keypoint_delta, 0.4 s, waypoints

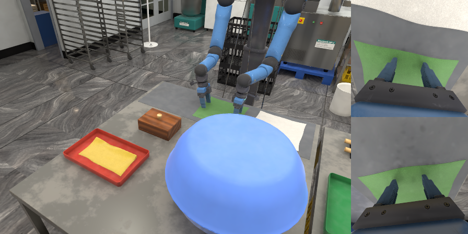R 203 816 1308, 21 97 -13, 52 0 86, 64. L 383 819 1198, 0 100 0, -52 0 -85, 64. Base. Camera 846, 0 58 82, 100 -1 0

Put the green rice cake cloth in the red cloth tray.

R500516500500500500500500500 L500516500500500500500500500 B500500500
